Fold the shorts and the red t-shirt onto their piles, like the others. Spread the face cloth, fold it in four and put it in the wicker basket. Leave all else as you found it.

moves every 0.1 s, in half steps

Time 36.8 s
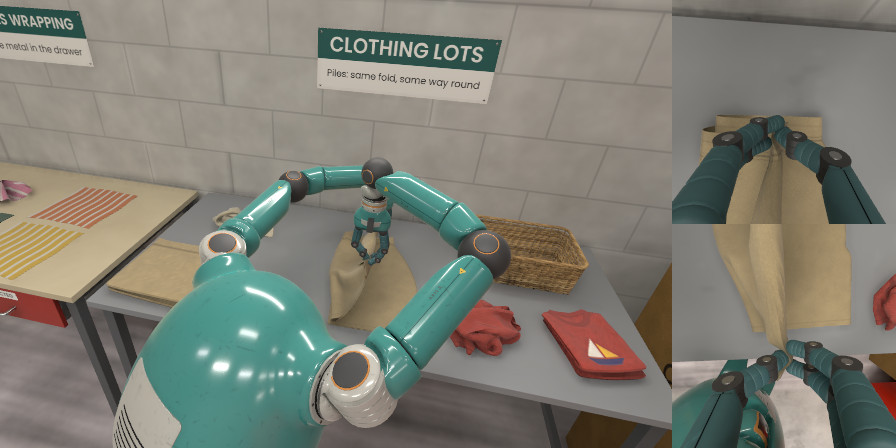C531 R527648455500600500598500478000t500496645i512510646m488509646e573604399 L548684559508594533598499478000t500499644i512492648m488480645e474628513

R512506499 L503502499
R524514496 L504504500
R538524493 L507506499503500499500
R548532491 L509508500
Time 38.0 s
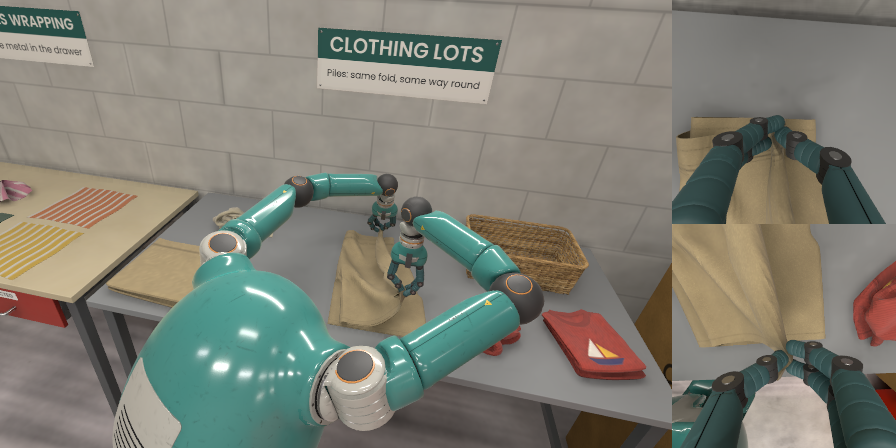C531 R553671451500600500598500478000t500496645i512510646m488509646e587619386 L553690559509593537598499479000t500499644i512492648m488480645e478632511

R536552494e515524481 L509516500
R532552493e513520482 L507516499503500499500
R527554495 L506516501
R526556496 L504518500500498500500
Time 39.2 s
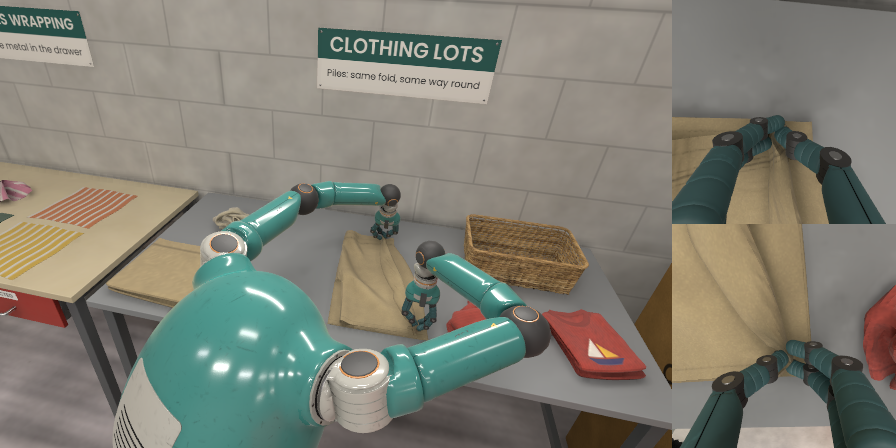C531 R565699449500600500598500480000t500496645i512510646m488509646e593634380 L556698559509592538598498480000t500499644i512492648m488480645e482637509

hold
hold
R494486499 L499496502
R487466500 L497488501
R479446503 L493478501
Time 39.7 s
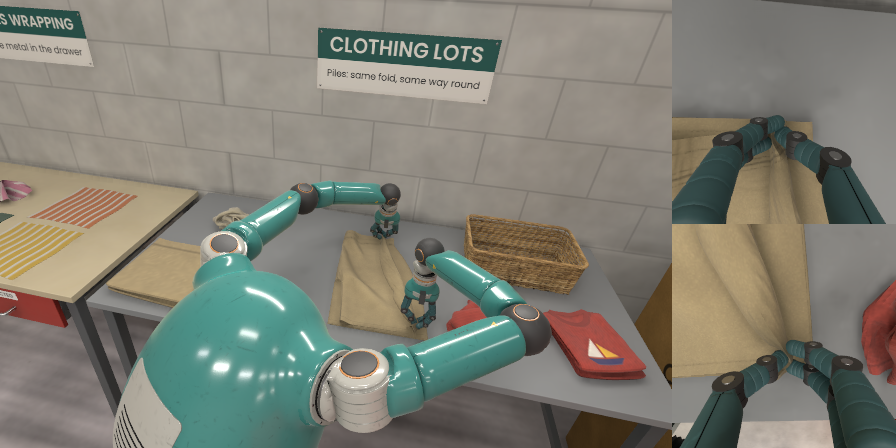C531 R564695449500600500598500480000t500496645i512510646m488509646e593632381 L556697559509592538598499480000t500499644i512492648m488480645e481636510

R471432506e490458513 L488472501
R466428507 L486468502
R464428508 L484470501497500501500
R462432507 L483470503
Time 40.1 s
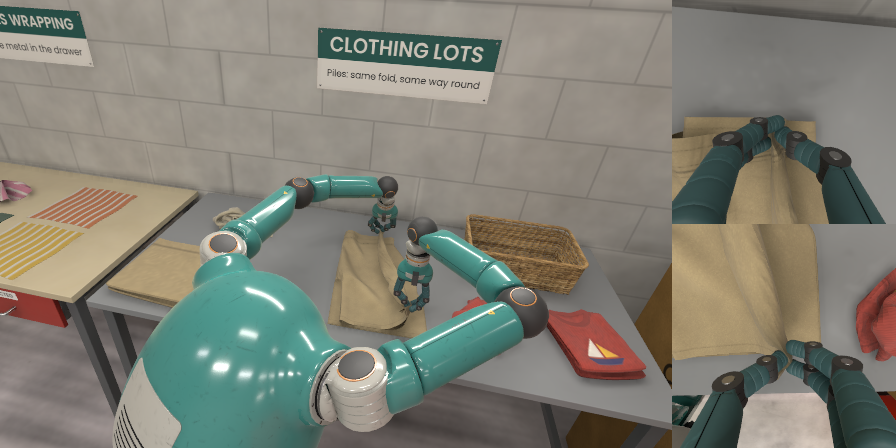C531 R557680451500600500598500480000t500496645i512510646m488509646e590624384 L553691559509592537598499480000t500499644i512492648m488480645e478633511

R459436508 L484470501
R455438508 L479470503
R452440509 L476470504497500501500
R449440510 L472468505
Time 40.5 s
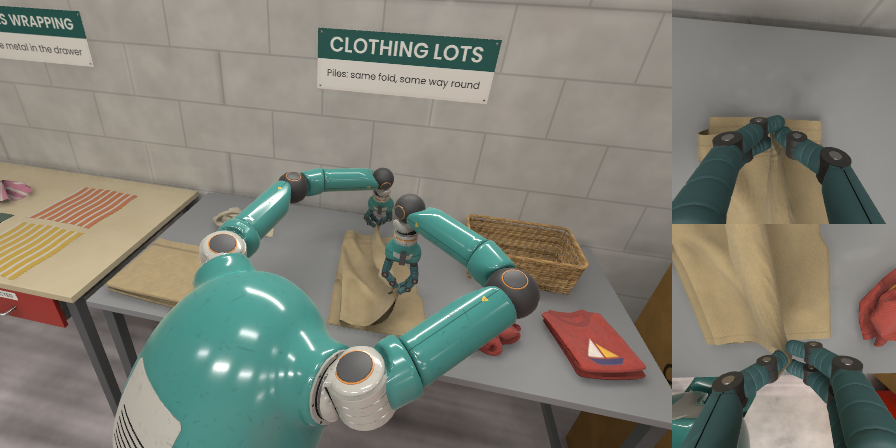C531 R547666452500600500598500480000t500496645i512510646m488509646e585617389 L548684560508593536598499480000t500499644i512492648m488480645e473629513

R445442510 L470468504497500501500
R442444511e467462529 L467468505497500501500
R440450512e463458527 L464470506497500501500
R437456513e462466531 L464474508497500501500
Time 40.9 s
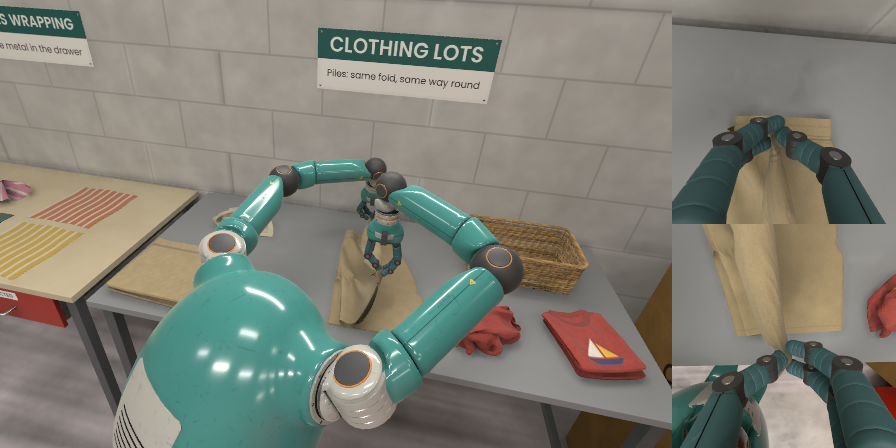C531 R534654455500600500598500480000t500496645i512510646m488509646e578608396 L541677561508594534598499480000t500499644i512492648m488480645e466625515

R435460512 L464478508497500501500
R435464512 L464480508496500500500
R432468513 L462480507
R428470513 L459484508497500501500
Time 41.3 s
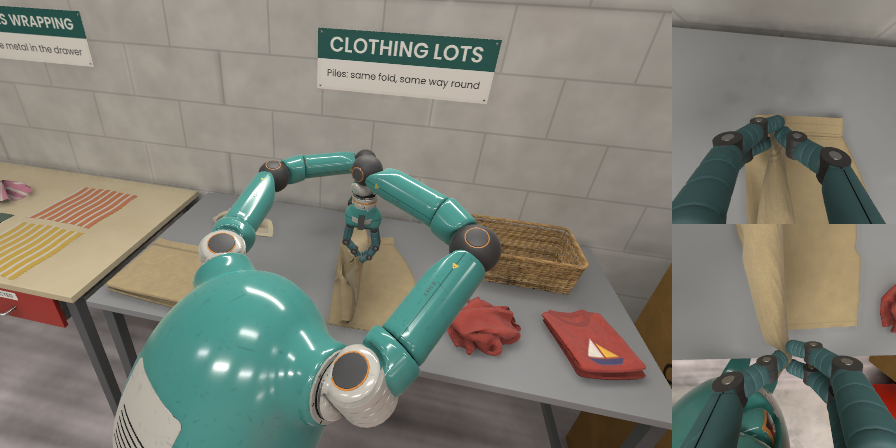C531 R520646457500600500598500480000t500496645i512510646m488509646e569603403 L533673562508594532598499480000t500499644i512492648m488480645e458622517

R428474513 L459486508497500501500
R435480512 L463488509497500501500
R445484510 L470490508497500501500
R458490510 L476494504
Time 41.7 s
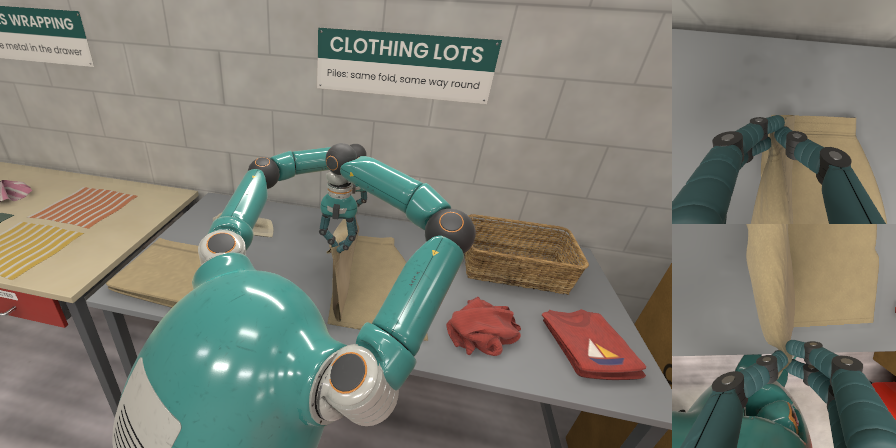C531 R505642460500600499598500480000t500496645i512510646m488509646e558599410 L525670564507595531598499480000t500499644i512492648m488480645e451621518

R471494506 L483498503
R483498503 L490500502
R496498500502500501500 L497500501
hold
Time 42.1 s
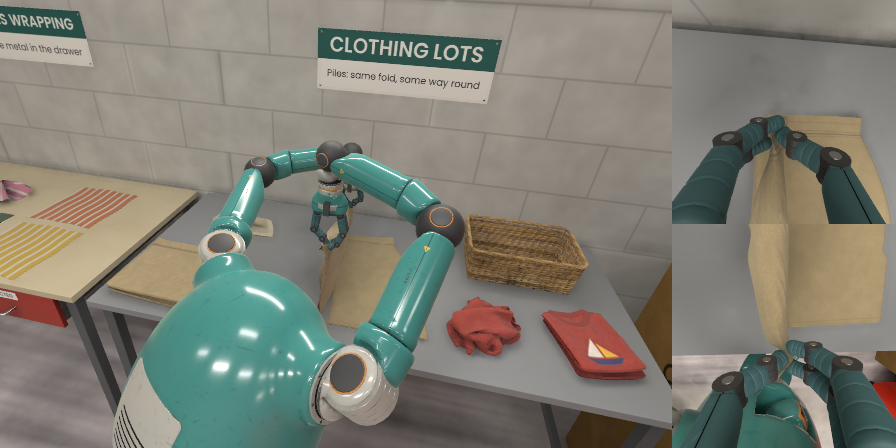C531 R501641461500600500598500480000t500496645i512510646m488509646e555598411 L522670565507595530598499480000t500499644i512492648m488480645e449621518

hold
R500500500
hold
hold
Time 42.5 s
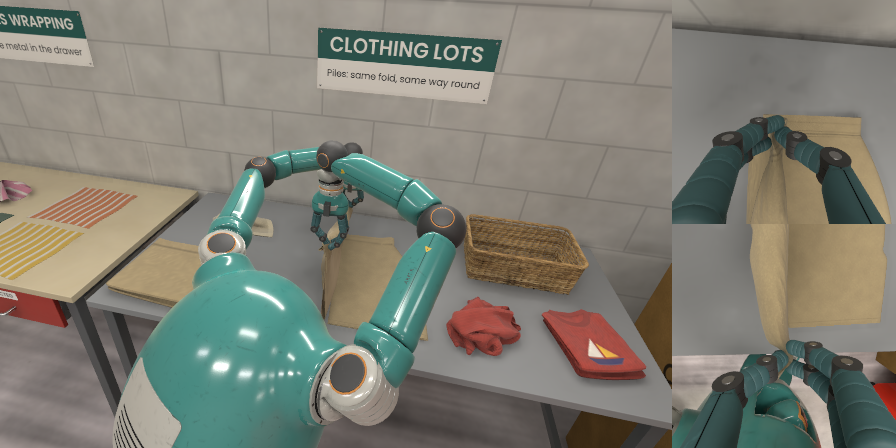C531 R501641461500600500598500480000t500496645i512510646m488509646e555598411 L522670565507595530598499480000t500499644i512492648m488480645e449621518

R500500500
hold
hold
hold
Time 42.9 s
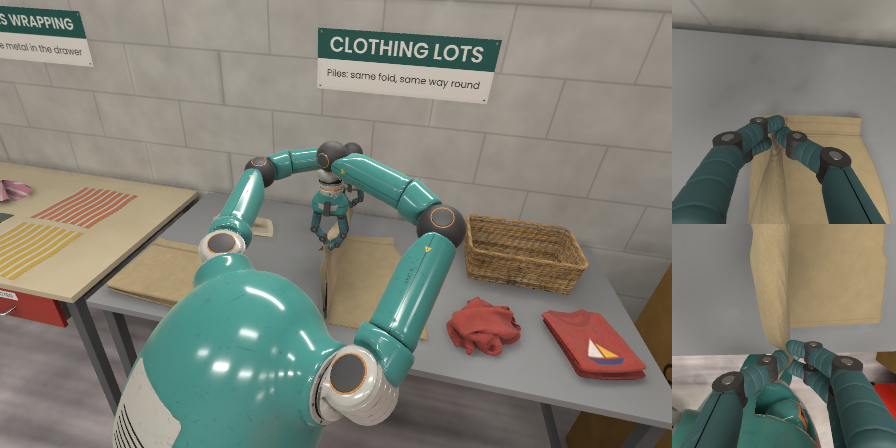C531 R501641461500600500598500480000t500496645i512510646m488509646e555598411 L522670565507595530598499480000t500499644i512492648m488480645e449621518

hold
hold
hold
hold
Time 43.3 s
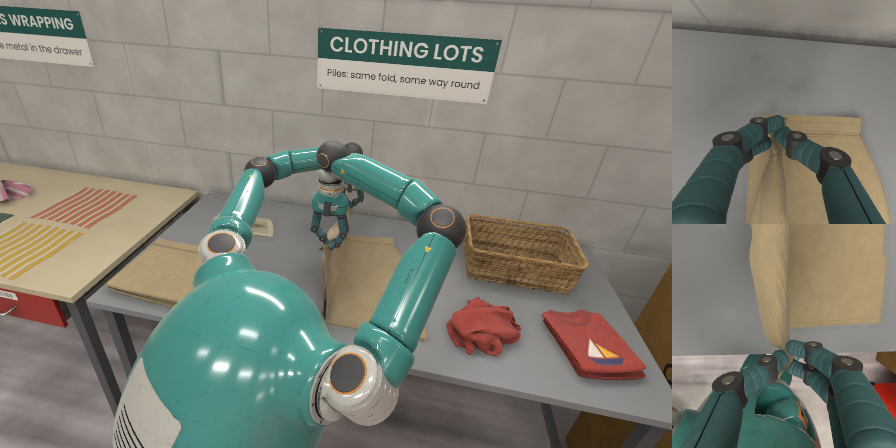C531 R501641461500600500598500480000t500496645i512510646m488509646e555598411 L522670565507595530598499480000t500499644i512492648m488480645e449621518

hold
hold
hold
hold
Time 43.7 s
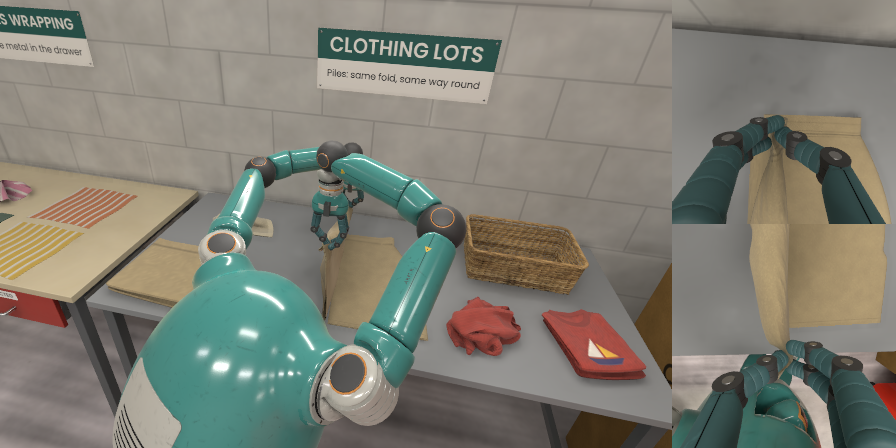C531 R501641461500600500598500480000t500496645i512510646m488509646e555598411 L522670565507595530598499480000t500499644i512492648m488480645e449621518

hold
hold
hold
hold
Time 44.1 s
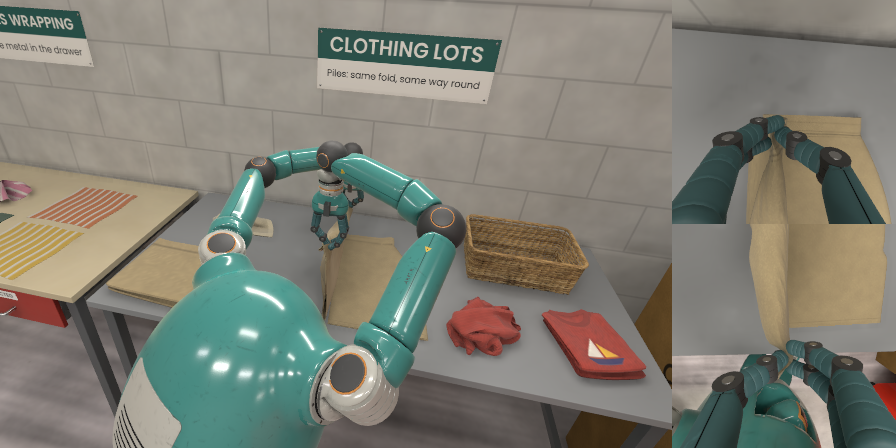C531 R501641461500600500598500480000t500496645i512510646m488509646e555598411 L522670565507595530598499480000t500499644i512492648m488480645e449621518

hold
hold
hold
R514504498 L510502498
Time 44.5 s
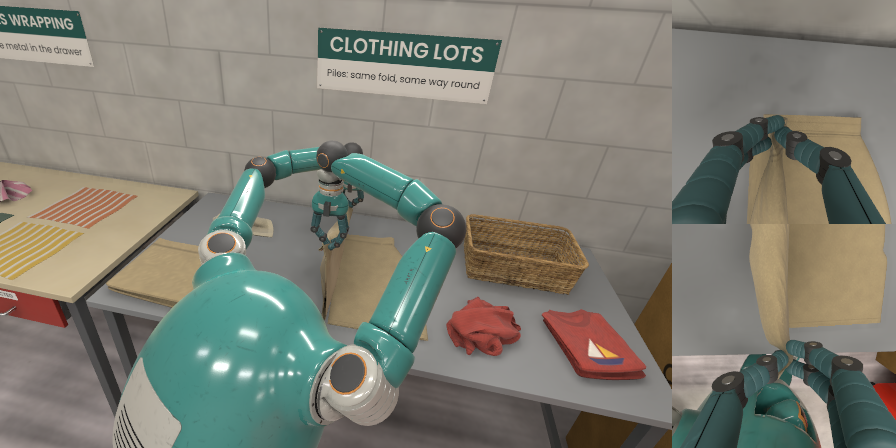C531 R501641461500600500598500480000t500496645i512510646m488509646e555598411 L522670565507595530598499480000t500499644i512492648m488480645e449621518

R531512494 L520506496
R551520490 L531510494502500501500
R561526486 L536514492503500499500
R564530485e547516469 L538516493503500499500
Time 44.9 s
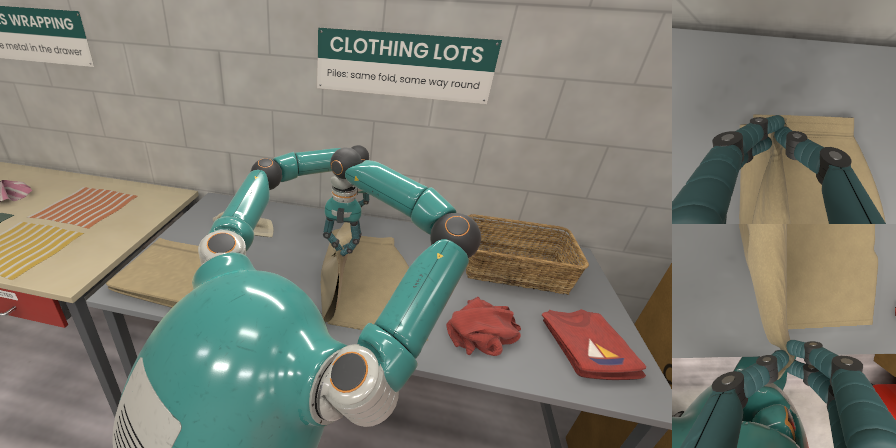C531 R511645459500600500598500480000t500496645i512510646m488509646e563602407 L528672563507595531598499480000t500499644i512492648m488480645e455622518

R563532487 L536516494504500500500
R560534488 L534516493505500498500
R560538488 L534518493
R560540488 L531522494503500499500
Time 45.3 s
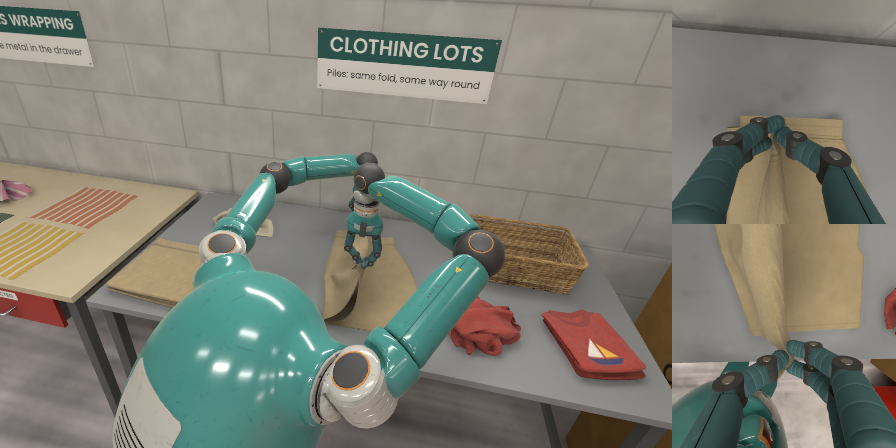C531 R525653456500600500598500480000t500496645i512510646m488509646e573607401 L536676562508594533598499480000t500499644i512492648m488480645e461624517

R558542489 L530524496
R555544490 L528524495503500499500
R553548489 L526526496503500499500
R551550490 L526526496503500499500
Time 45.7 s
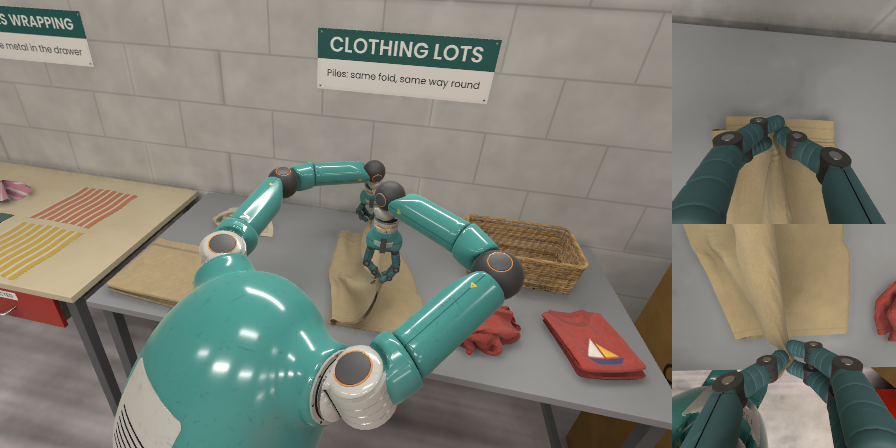C531 R537663454500600500598500480000t500496645i512510646m488509646e581614394 L542681561508593535598499480000t500499644i512492648m488480645e467627515

R548552491 L524524496503500499500e523506493
R544554491 L521524497
R542558490 L521524497
R539560491e518528480 L519528498
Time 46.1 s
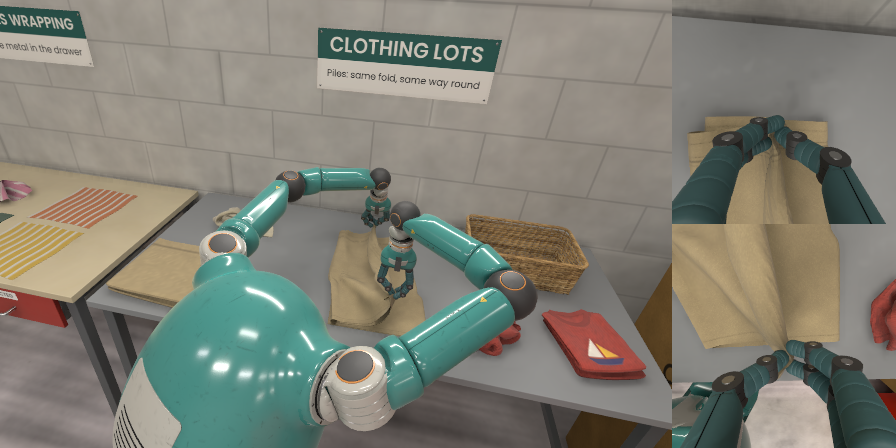C531 R547675452500600500598500480000t500496645i512510646m488509646e587621389 L547687560509593536598499480000t500499644i512492648m488480645e472629514

R536562492e515524482 L519528498
R534564493e516532485 L516530499
R528564495e510532487 L514530498
R522558495e509528491 L512530497
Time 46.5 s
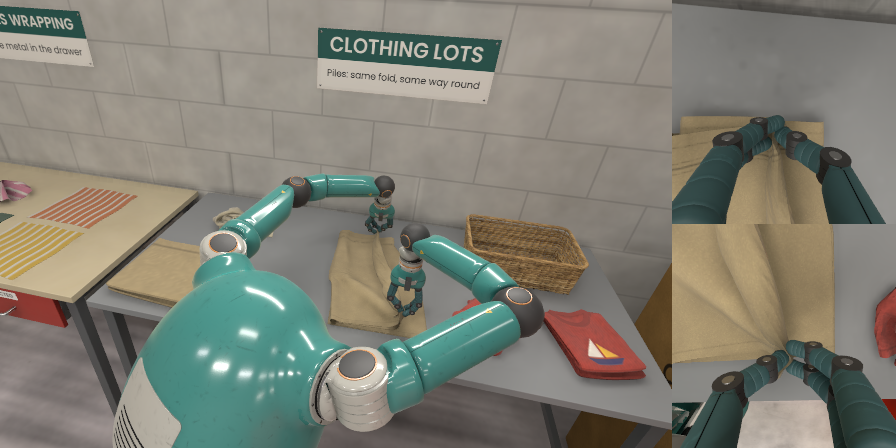C531 R555689451500600500598500480000t500496645i512510646m488509646e590627385 L551693560509593536598499480000t500499644i512492648m488480645e476633512

R517548497e506528496 L510526498
R512538497e507524494 L505522498
R508528497e503516497 L503516499
R504510500
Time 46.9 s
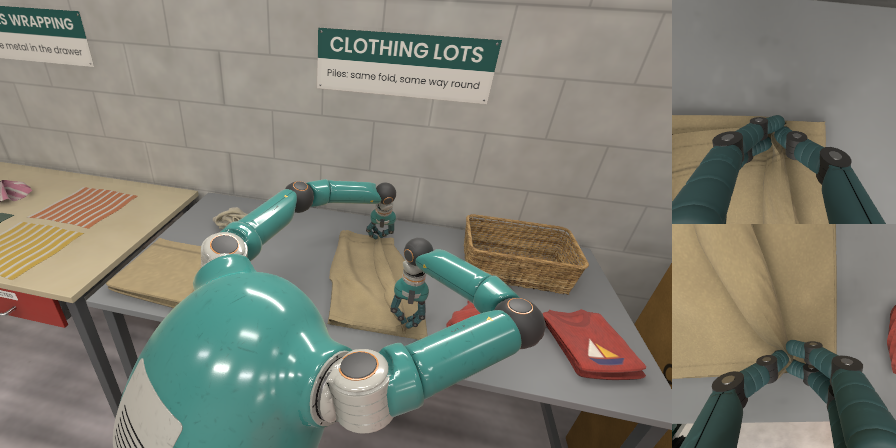C531 R558698450500600500598500480000t500496645i512510646m488509646e591632384 L552698559509593536598499480000t500499644i512492648m488480645e478636512

L503500499
hold
hold
hold
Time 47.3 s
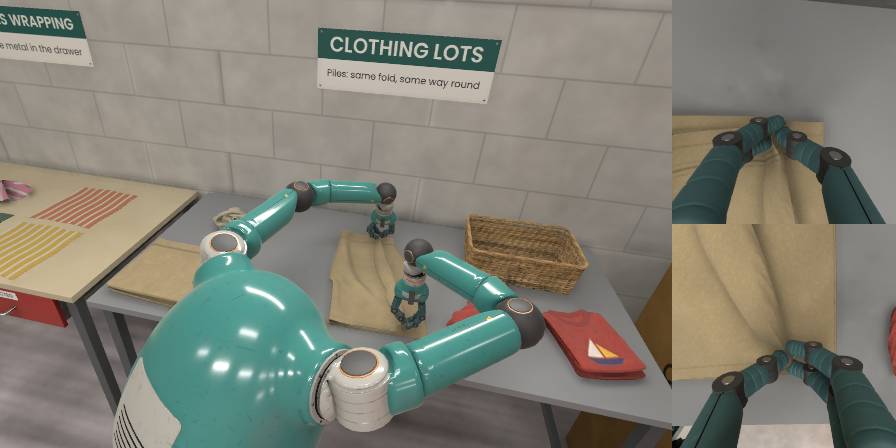C531 R558698450500600500598500480000t500496645i512510646m488509646e591632384 L553698559509593536598499480000t500499644i512492648m488480645e478636511

R501500498t500525485i500481491m500481491 L503498499i500516494
R505500498t500513491i500490495m500491495 L504498500t500501498i500506496m500498500
R507500499t500489499i500509500m500510500 L507500499t500520502i500488499m500492502
R507500499t500472500i500522500m500522500 L507500499t500533502i500479499m500488502
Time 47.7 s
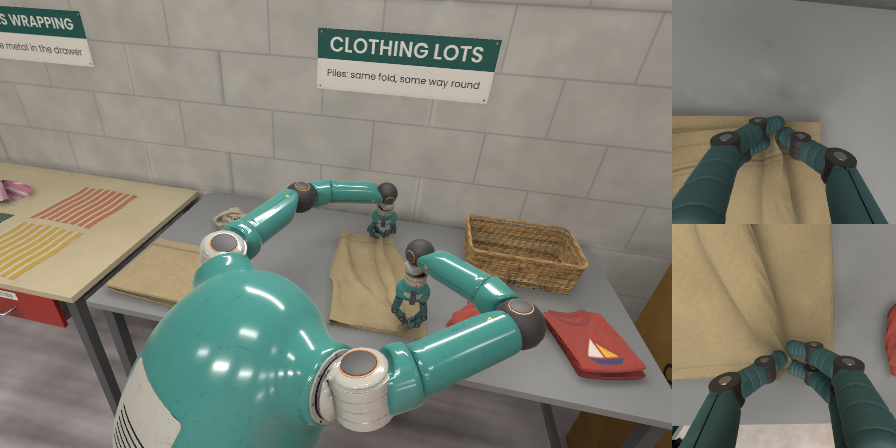C531 R559698450500600500598500480002t500493644i512512645m488512645e592632383 L554698559509593536598499480007t500507644i512489647m488476646e479636511

R505500498t500471501i500525501m500525501 L505500498t500533502i500478499m500488502
R505498498t500476501i500519501 L505500498t500522500i500481499m500491501
R505498498t500489500i500508500m500509500 L505500498t500509499m500496500
R507500499t500497500 L507498499m500499500
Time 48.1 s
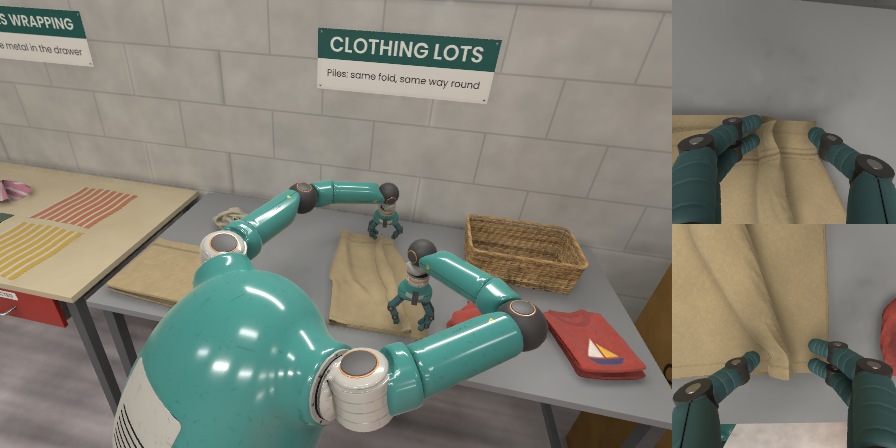C531 R560698450500600500598500480051t500465645i512533647m488533646e592632382 L555698559509593536598499480050t500535645i512468647m488466647e481636510

R507500499 L507498499i500498500
L505500498
R504498500 L505500498
R507498499 L507500499
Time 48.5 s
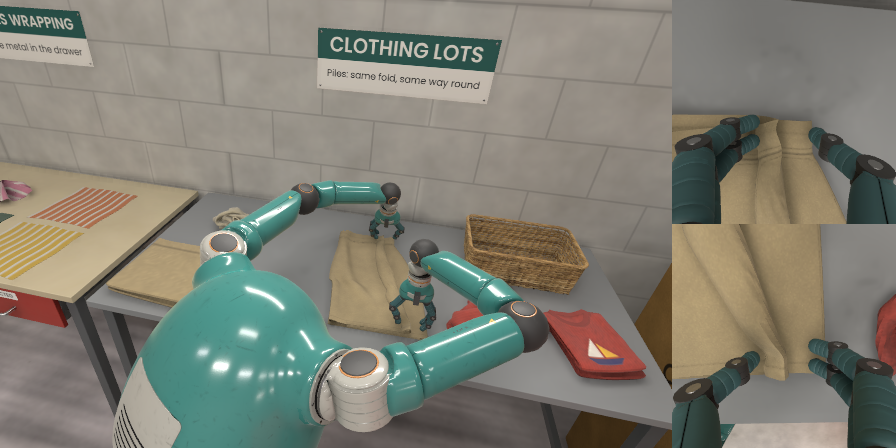C531 R561698450500600500598500480050t500466645i512533646m488534646e592632382 L556698558509593536598499480051t500535645i512467647m488467647e482636509

R507500499 L507500499
R507500499 L504498500
R505500498 L504498500
R505498498 L507500499
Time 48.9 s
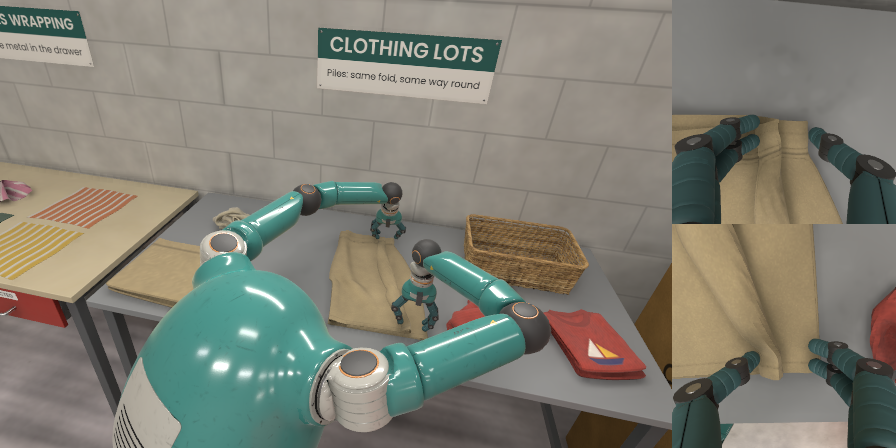C531 R563697449500600500598500480050t500466645i512533646m488534646e592632381 L557697558509593536598499480051t500535645i512467647m488467647e484637508

R505500498 L507500499
R506500501 L505500498
R504500500 L503500499
hold
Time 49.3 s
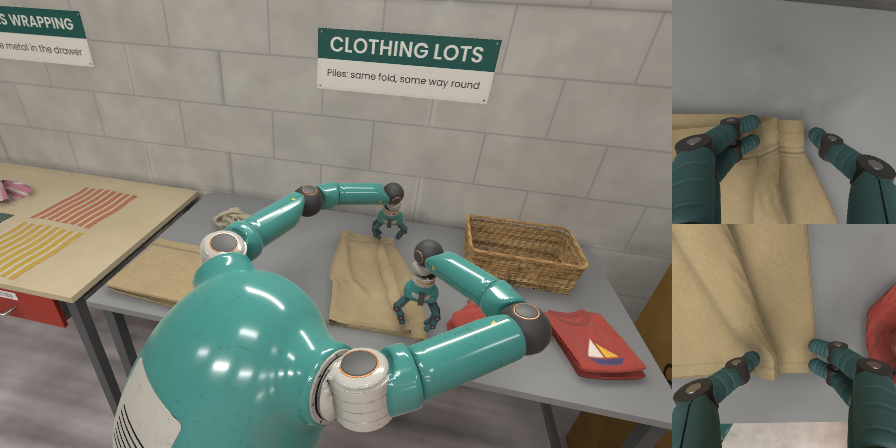C531 R564697449500600500598500480050t500466645i512533646m488534646e593632380 L558697558509593536598499480051t500535645i512467647m488467647e485637507

hold
hold
R503498499t500505500i500495500m500495500 L503498499502500501500t500495500i500505500m500505500
R507498499 L505498498
R514496498t500505500 L510496498503500499500m500505500
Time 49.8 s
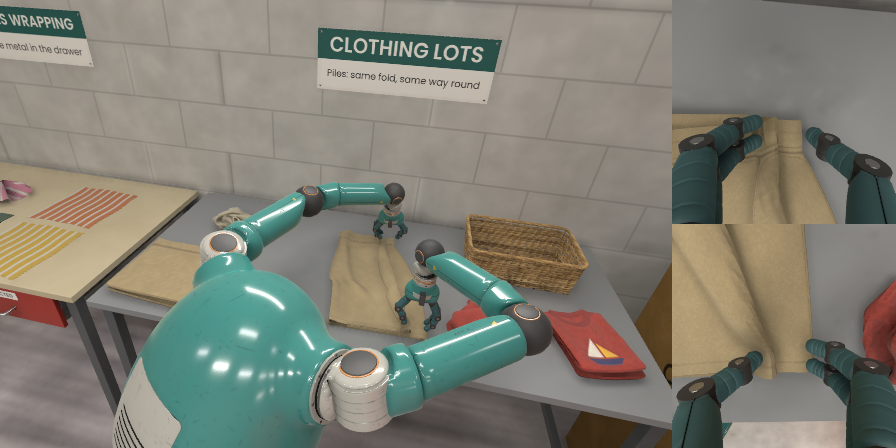C531 R565697449500600500598500480043t500470646i512530647m488530646e593632380 L559697558508593537598499480044t500531645i512470647m488470647e486637507

R518496495t500501500i500499500m500499500 L512496497503500497500
R518496495t500505499i500496500m500496500 L512496497505500498500t500493499i500506499m500506499
R518498495t500502500i500498500m500497500 L513498495t500498500i500502500m500502500
R518498495t500505499i500497499 L515498496503500499500t500500501i500500501m500501500
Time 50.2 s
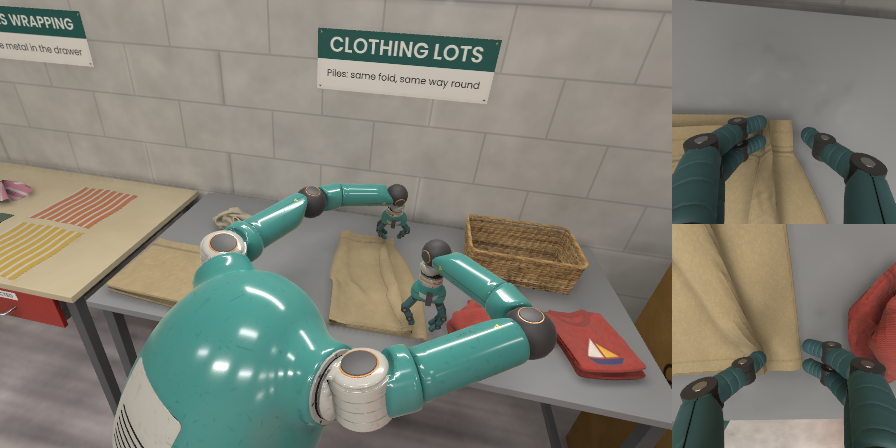C531 R569696448500600500598500480037t500473645i512527646m488527646e594632378 L562696557510591540598499480036t500527645i512474646m488473647e487637505

R520498496t500499500i500499500m500500501 L515498496503500499500t500502500i500498500m500499500
R520500496t500499500m500500501 L515500496504500500500t500502500m500499500
R518502495m500499500 L515500496507500499500
R517502497m500499499 L517502497
